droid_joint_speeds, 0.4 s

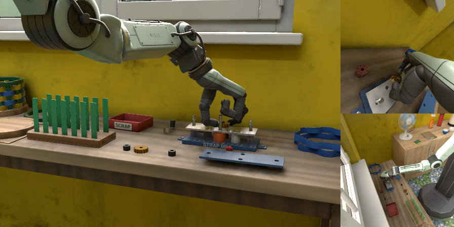R joints 30 26 63 -28 -62 50, 611 -394 40, 1 -2 -100, 29 -96 2, 14, tips 24 33 129, 25 78 131, 8 54 75, -14 52 68. Torso joints 698. Camera -351 -339 304, 97 9 -23, 9 -100 0

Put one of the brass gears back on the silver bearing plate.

[0.00, 0.00, 0.00, 0.00, 0.00, 0.00, 0.86, -0.001, -0.018, 0.003, -0.001, 0.019, 0.004, 0.000, 0.000, 0.000, 0.000, 0.000, 0.000, 0.000]
